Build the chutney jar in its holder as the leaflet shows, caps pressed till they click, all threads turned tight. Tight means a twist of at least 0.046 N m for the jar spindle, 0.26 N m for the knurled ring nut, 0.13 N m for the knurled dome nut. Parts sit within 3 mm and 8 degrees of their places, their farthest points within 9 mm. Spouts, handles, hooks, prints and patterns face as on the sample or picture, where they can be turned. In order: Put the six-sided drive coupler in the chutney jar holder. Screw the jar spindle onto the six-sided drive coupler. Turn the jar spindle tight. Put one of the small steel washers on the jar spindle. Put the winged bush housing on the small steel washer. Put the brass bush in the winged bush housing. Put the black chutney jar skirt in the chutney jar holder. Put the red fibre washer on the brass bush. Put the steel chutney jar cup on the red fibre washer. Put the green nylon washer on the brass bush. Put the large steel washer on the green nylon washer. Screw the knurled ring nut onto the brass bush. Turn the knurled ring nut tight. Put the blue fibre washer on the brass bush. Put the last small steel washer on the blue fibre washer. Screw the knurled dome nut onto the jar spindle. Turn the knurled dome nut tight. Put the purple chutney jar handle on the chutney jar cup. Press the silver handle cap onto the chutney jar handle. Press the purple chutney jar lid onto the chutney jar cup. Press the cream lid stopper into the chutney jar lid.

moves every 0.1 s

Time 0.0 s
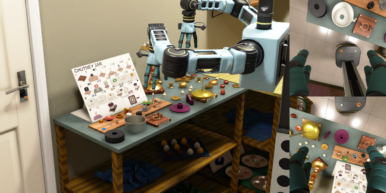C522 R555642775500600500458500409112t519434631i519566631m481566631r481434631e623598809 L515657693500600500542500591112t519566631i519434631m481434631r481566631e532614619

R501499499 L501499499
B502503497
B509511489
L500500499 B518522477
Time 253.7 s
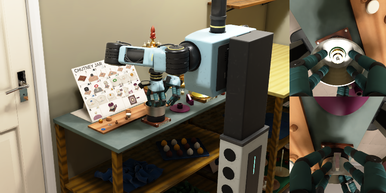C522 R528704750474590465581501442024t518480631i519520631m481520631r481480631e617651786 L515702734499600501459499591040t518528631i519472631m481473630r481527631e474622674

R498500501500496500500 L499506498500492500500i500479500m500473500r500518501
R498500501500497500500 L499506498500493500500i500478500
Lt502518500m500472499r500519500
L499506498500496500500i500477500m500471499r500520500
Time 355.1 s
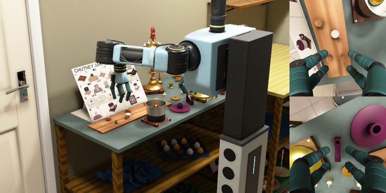C522 R560707793500600500410500457030t518477631i519523631m481523631r481477632e636640786 L473692733500600501558500418038t518527631i519473631m481473631r481527631e467616659

R500505498
R501512498
R501518499
R501522499
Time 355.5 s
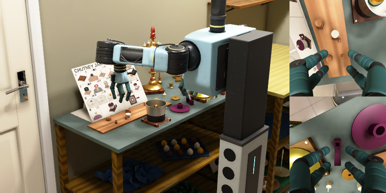C522 R560711793500600500410500457030t518477631i519523631m481523631r481477632e636642786 L473692733500600501558501418038t518527631i519473631m481473631r481527631e467616659

R500523499
R500519499
R501514499
hold
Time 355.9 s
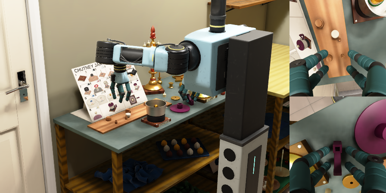C522 R560717793500600500410500457030t518477631i519523631m481523631r481477632e635644785 L473692733500600501558501418038t518527631i519473631m481473631r481527631e467616659

hold
R500500499
Rt500507500i500493500m500494500r500507500
Rt500504499i500497499m500498499r500503499
Rt500506498i500491497m500492498r500509497
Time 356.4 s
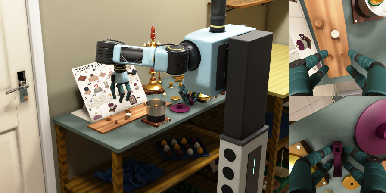C522 R560718793500600500410500457022t518481631i519519631m481520631r481481631e635644785 L473692733500600501558501418038t518527631i519473631m481473631r481527631e467616659

Rt500505500i500494500m500495500r500506500
Ri500496501m500497501r500504501
Rt500500501i500500501m500498501r500502501
Rt500498500i500502500m500496500r500503500
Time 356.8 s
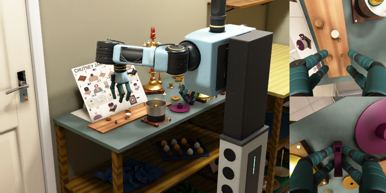C522 R560717793500600500410500457016t518484631i519516631m481516631r481486631e635644785 L473692733500600501558501418038t518527631i519473631m481473631r481527631e467616659

Rt500502499i500496499m500498499r500503499
Rt500507498i500490497m500492497r500509497
Rt500511496i500484494m500487494r500515494
Rt500512496i500483493m500484494r500516493
Rm500485494
Rt500510496
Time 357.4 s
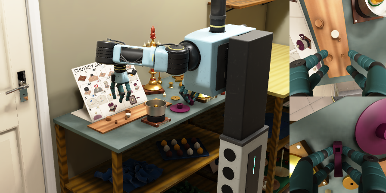C522 R560718793500600500410500457012t518486631i519514631m481514630r481488631e635644785 L473692733500600501558501418038t518527631i519473631m481473631r481527631e467616659

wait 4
R501499499
hold
hold
hold
R501497499
R500495499
R500491499
R500487499
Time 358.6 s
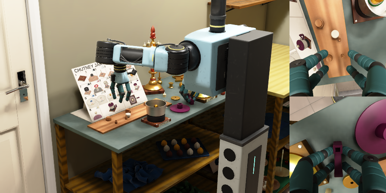C522 R560717793500600500410500457012t518486631i519514631m481514630r481488631e635644785 L473692733500600501558501418038t518527631i519473631m481473631r481527631e467616659

R500479499
R500471498
R500464498
R500459498500499499500
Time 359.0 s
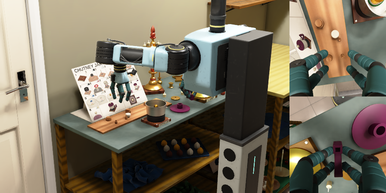C522 R560709793500600500410500457012t518486631i519514631m481514630r481488631e636641786 L473692733500600501558500418038t518527631i519473631m481473631r481527631e467616659

R497457496500491499500
R492458492500481499500
R486463485500465500500
R480470478500451500500
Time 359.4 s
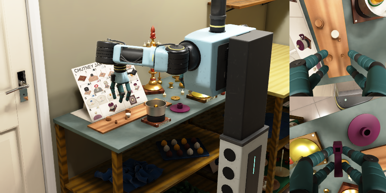C522 R558696791500600500418500443012t518486631i519514631m481514630r481488631e635638787 L473692733500600501558500418038t518527631i519473631m481473631r481527631e467616659

R478480473500440500500
R477489470500435500500
R479495468500433500500
R480498467500433500500e475506504
